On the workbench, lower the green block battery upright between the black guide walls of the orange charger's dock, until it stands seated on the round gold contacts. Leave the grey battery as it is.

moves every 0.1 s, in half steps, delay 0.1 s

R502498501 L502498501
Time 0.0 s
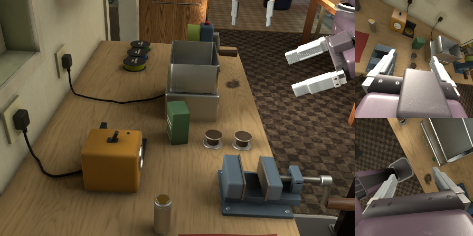C532 R561574514498593463406511531094e607468535 L563569415416550520506473596094e620473412

L494502506497502498500
L479506513490504494500
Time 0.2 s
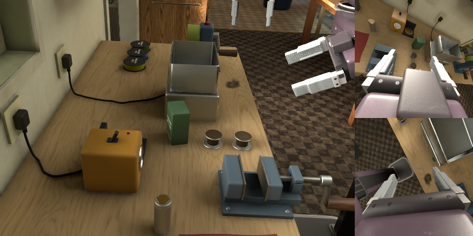C532 R561574514498593463406511531094e607468535 L563569415416551520506473596094e620473412

L463514521481508489500
L454522525474510485500
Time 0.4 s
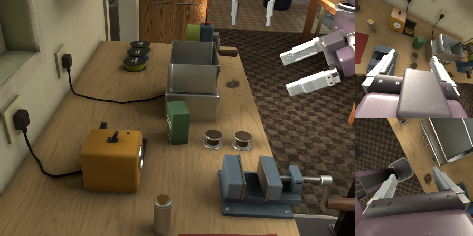C532 R561574514498593463406511531094e607468535 L560571417418554519507477597094e619472414

L449528529470510481500
L447528530468512480500
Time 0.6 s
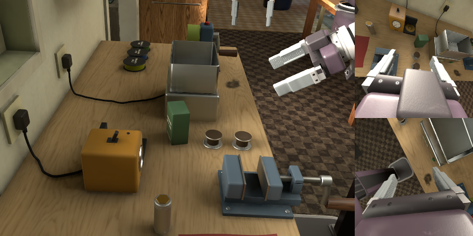C532 R561574514498593463406511531094e607468535 L555574419422560516510487599094e616472418

L445524533468512480500
L445522533468512480500
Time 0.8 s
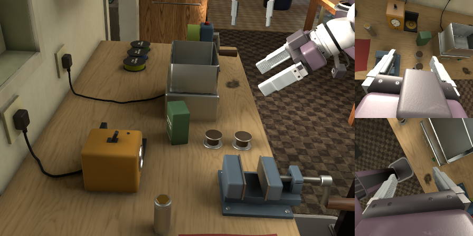C532 R561574514498593463406511531094e607468535 L549577422428568512514498599094e612472423

L445520538468512480500
L443518541468512480500
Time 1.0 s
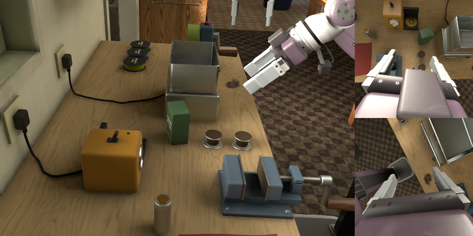C532 R561574514498593463406511531094e607468535 L542580426433574507519508598094e609473428

L445516541472514480500
L448514535478516481500
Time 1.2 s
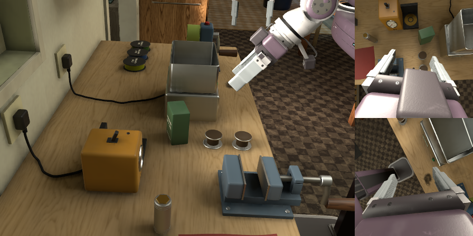C532 R561574514498593463406511531094e607468535 L536582430439580501524518595094e605475433

L450514532482518483500
Re500498500 L448518531487524482500e466540516
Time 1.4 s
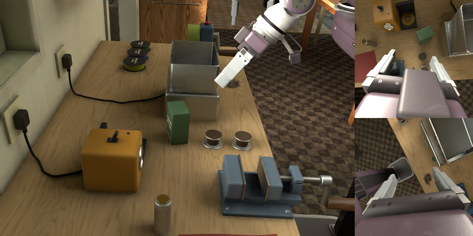C532 R561574514498593463406511531094e607468535 L530584433445584498532523592094e602477436

Re498498499 L446522532493528480500e460548510
L447524530499532481500
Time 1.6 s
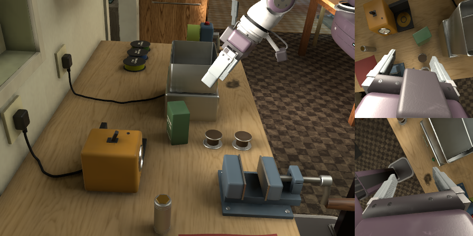C532 R561574514498593463406511531094e607468535 L524586436452587499542524588094e598481438

L450524527507534483500
L455522523513536489500
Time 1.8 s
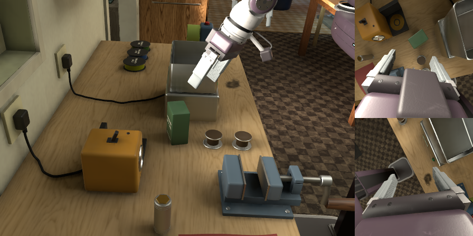C532 R561574514498593463406511531094e607468535 L518589440459591505553520582094e593486438

L459518521517536494497
L464516519521534500500
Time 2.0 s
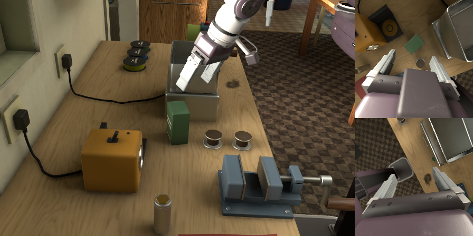C532 R561574514498593463406511531094e607468535 L513591442464592515565513575094e589492437

L468514516521534503495
L472514517523534504500
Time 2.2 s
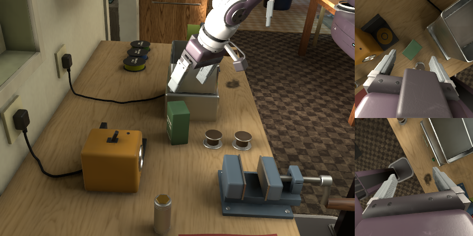C532 R561574514498593463406511531094e607468535 L510593444467591527573507567089e585498435

L476516514522532505500
L482520513523528508500
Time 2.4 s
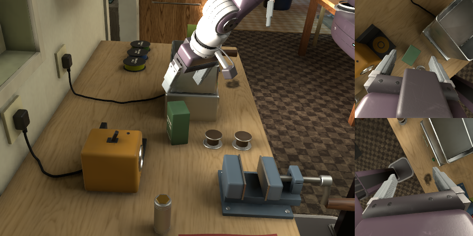C532 R561574514498593463406511531094e607468535 L507595446470588538581503558089e581503433

L489522512520526509500
L494526506515520506500
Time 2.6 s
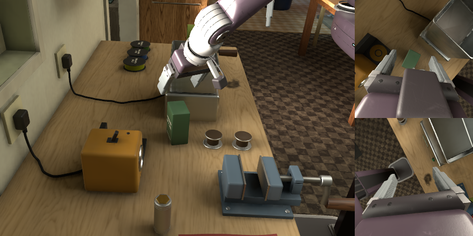C532 R561574514498593463406511531094e607468535 L505597448472583548587501549089e579510430

L500528504510512503500
L503520502505504503500
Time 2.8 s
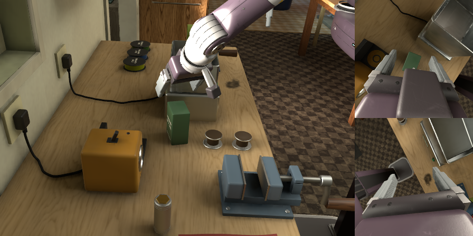C532 R561574514498593463406511531094e607467535 L504600449475580554590500543089e577515428

hold
hold
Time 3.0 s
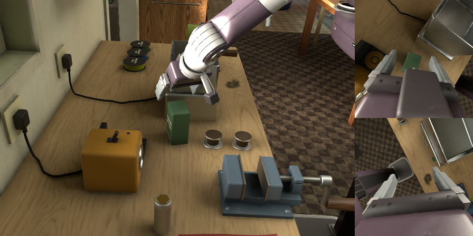C532 R561574514498593463406511531094e607467535 L504602449474579555591500542089e576518428

hold
hold
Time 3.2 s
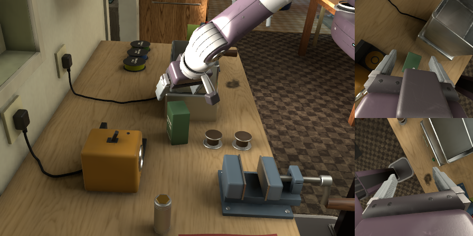C532 R561574514498593463406511531094e607467535 L504602449474579555591500542089e576518428

hold
hold
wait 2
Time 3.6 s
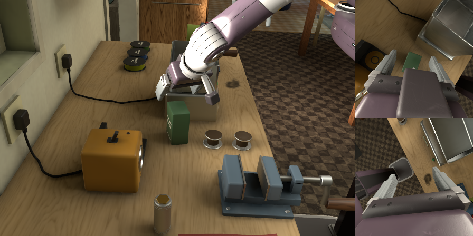C532 R561574514498593463406511531094e607468535 L504602449474579555591500543089e576518428

L503520502
L503546502
L503568504
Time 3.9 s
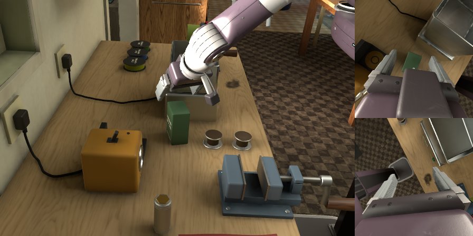C532 R561574514498593463406511531094e607467535 L504604449474579555591500542089e576519428

L501574503500498500500
L501564503
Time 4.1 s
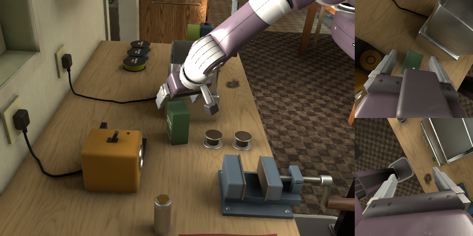C532 R561574514498593463406511531094e607468535 L504611449474579555591500542089e574525428

L501544503
L503520502
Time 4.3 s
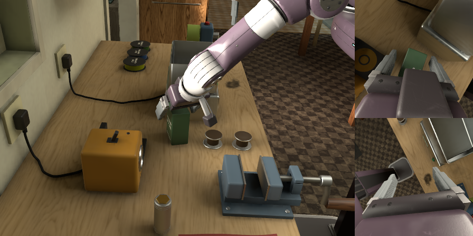C532 R561574514498593463406511531094e607468535 L504618450474579555590499543089e573531428

hold
hold
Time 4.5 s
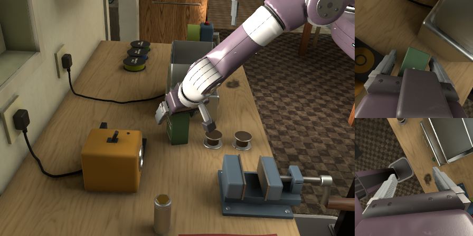C532 R561574514498593463406511531094e607467535 L504621450474579555590500543089e573533428

hold
L502498501500500500460
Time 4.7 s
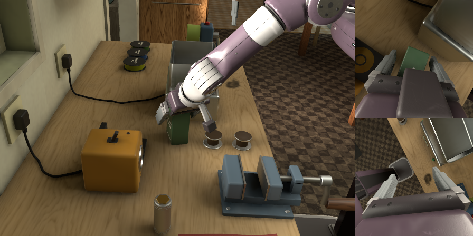C532 R561574514498593463406511531094e607467535 L504621450474579555590500543089e573533428

L500498500500500500460
L502498501500500500460
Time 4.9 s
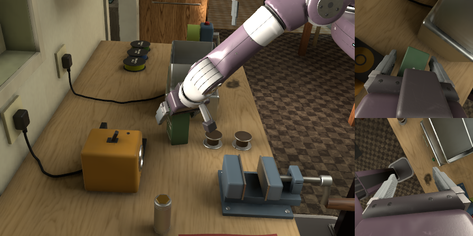C532 R561574514498593463406511531094e607468535 L504621450474579555590500543079e573533428

L503498499500500500490
L502498501500500500490
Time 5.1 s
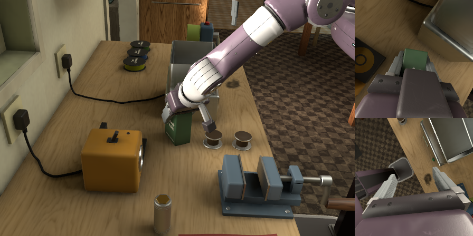C532 R561574514498593463406511531094e607468535 L504621450474579555590500543052e573533428

L502498501499500502490
L502498501499500502490
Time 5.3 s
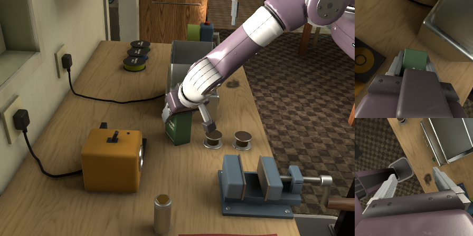C532 R561574514498593463406511531094e607468535 L504621450474579555590499543052e573533428

hold
L502498501500500500500
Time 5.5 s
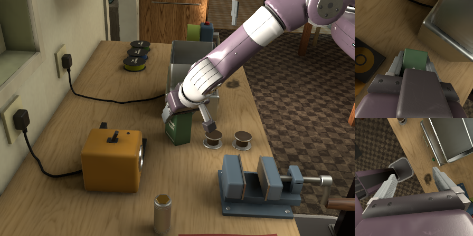C532 R561574514498593463406511531094e607468535 L504621450474579555590500543052e573533428

hold
hold
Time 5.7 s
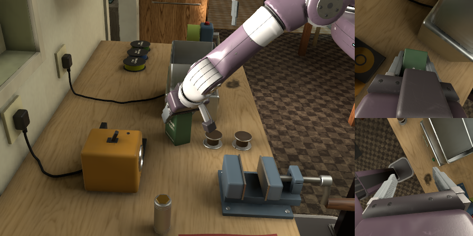C532 R561574514498593463406511531094e607468535 L504621450474579555590499543052e573533428

L502474501
L500450500499496502500
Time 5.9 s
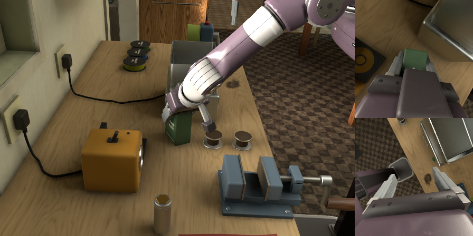C532 R561574514498593463406511531094e607468535 L504621450474579555590499543052e573533428

L493430496499484502500
L489424491500470500500
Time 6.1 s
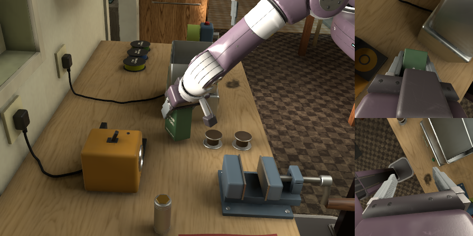C532 R560574514499593463406511531094e607468535 L503616450472580554589500545051e574529428

L480430487500464500500
L473446483500462500500
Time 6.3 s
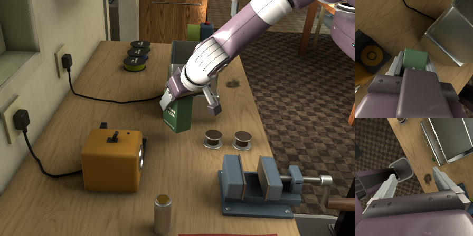C532 R561574514499593463406511531094e607467535 L502608448466580550583500556051e576522429

L466462479500462500500
R502500501 L463472477502462501500
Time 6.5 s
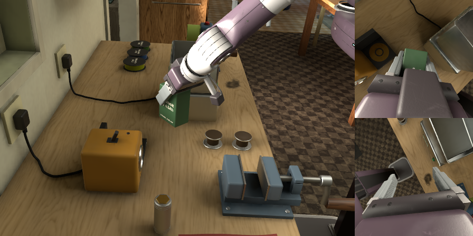C532 R561574514498593463406511531094e607467535 L499604446459580545574500567051e577517429

L461478476502462501500
L463484475500460500500
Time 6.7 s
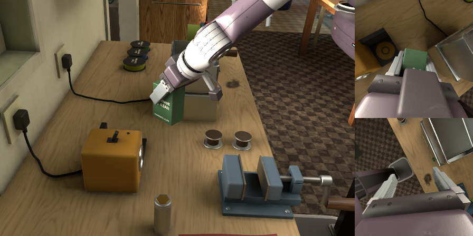C532 R561574514499593463406511531094e607468535 L494602444453579539564500577051e577516430

L463490475500460500500
L462490474499460502500
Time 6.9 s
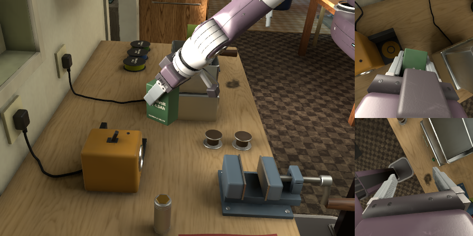C532 R561574514498593463406511531094e607467535 L490601441448579532552499585051e576515430

L462492474499462502500
L462492474500462500500
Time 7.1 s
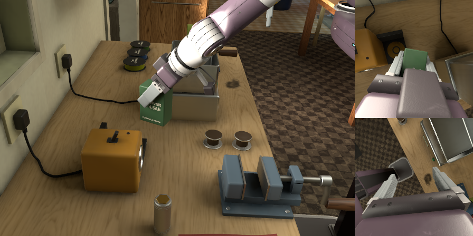C532 R561574514498593463406511531094e607467535 L485601438444579524539500592051e575516431

L459494470500462500500
L456494468500462500500
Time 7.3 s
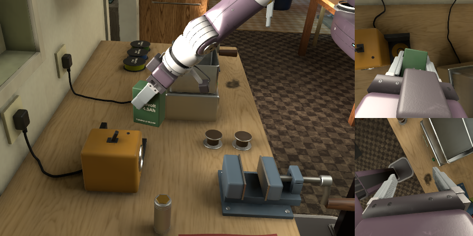C532 R561574514498593463406511531094e607467535 L481601435442580516526499596051e573516432

L448496466500466500500
L444500464499472502500
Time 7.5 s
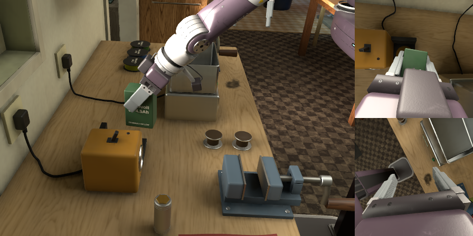C532 R561574514498593463406511531094e607467535 L476601432440580508513499599051e570517433

L453508469499482502500
L470514479
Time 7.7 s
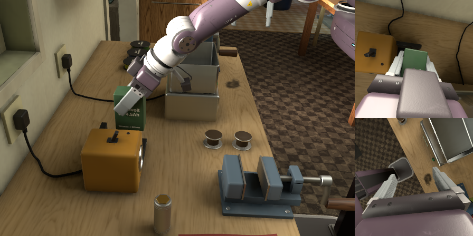C532 R561574514498593463406511531094e607467535 L469603428440580503504500600051e567523433

L490508490
hold
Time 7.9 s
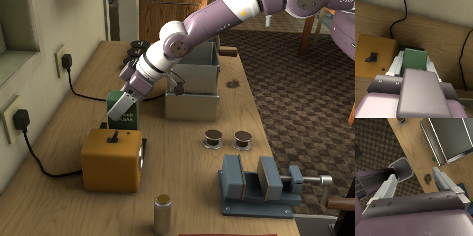C532 R561574514498593463406511531094e607467535 L466605426440580502502500600051e566530433

L504490500
hold
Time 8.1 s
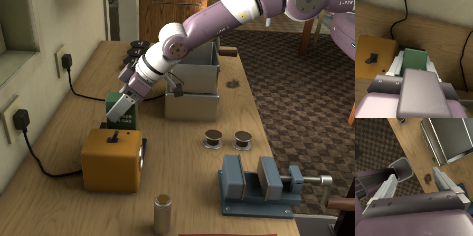C532 R561574514498593463406511531094e607467535 L466605426439579502502500600051e566532432

hold
hold
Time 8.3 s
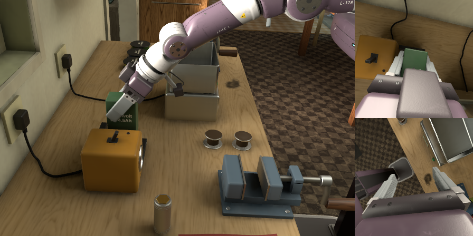C532 R561574514498593463406511531094e607467535 L466605426439579502502500600051e565532432

hold
hold
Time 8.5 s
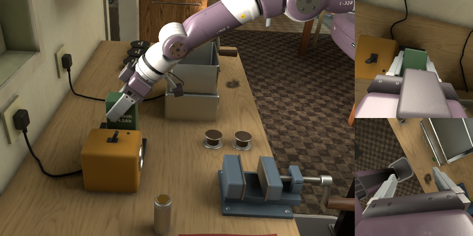C532 R561574514499593463406511531094e607467535 L466605426439579502502500600051e565532432

L508492502
hold
hold
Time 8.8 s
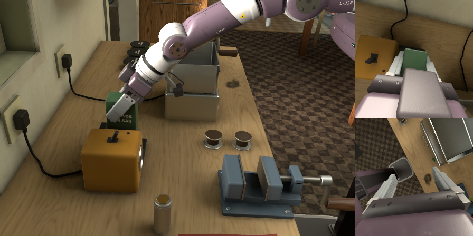C532 R561574514498593463406511531094e607467535 L466605426439579502502500600051e566532432

hold
L503508499
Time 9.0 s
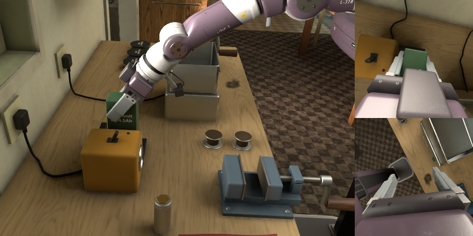C532 R561574514498593463406511531094e607467535 L466605426439579502502500600051e566532432

L502526497
L504538497
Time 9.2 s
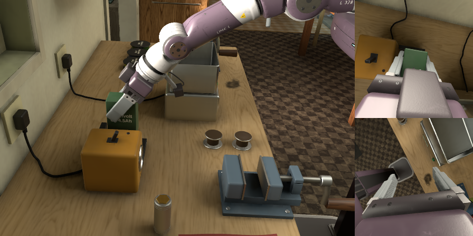C532 R561574514498593463406511531094e607467535 L466606426439579502503500600051e565533432

L504538497
L504530500
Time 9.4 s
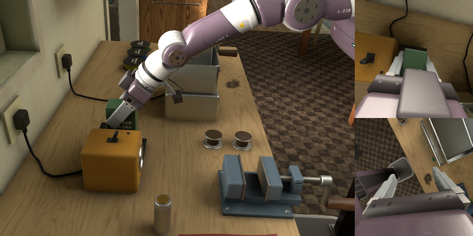C532 R561574514498593463406511531094e607467535 L466611426439580502503500600051e565538432

L506518501
L508512502
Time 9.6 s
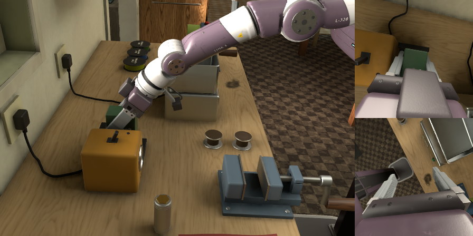C532 R561574514498593463406511531094e607467535 L466615425439579502503500600051e566544432

L506506501
L506502501
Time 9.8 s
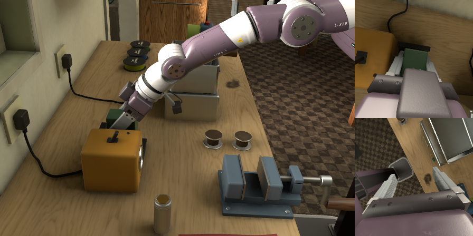C532 R561574514498593463406511531094e607467535 L466617426439579502502500600051e566546432

hold
hold
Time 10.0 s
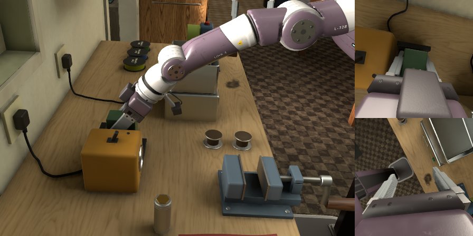C532 R561574514498593463406511531094e607467535 L466617426439579501502500600052e566548432

L504502500500500500513
hold
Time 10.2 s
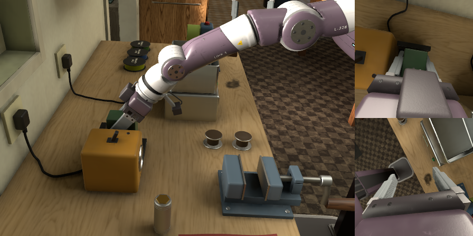C532 R561574514498593463406511531094e607467535 L466617426439579501503500600052e566548432

hold
hold
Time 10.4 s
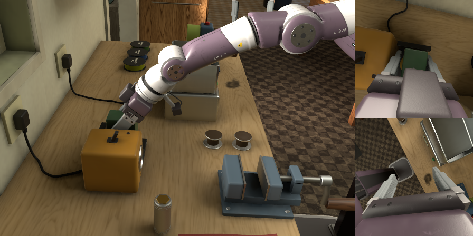C532 R561574514498593463406511531094e607467535 L466618425439579501503500600065e567550432

L506494501
L511474501
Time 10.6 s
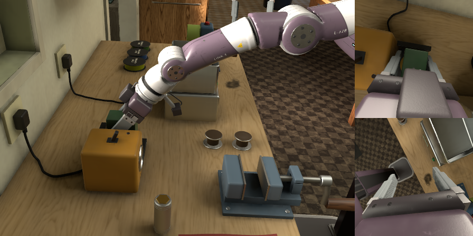C532 R561574514498593463406511531094e607468535 L466618425439579501503500600065e567550432

L518450501
L532424500
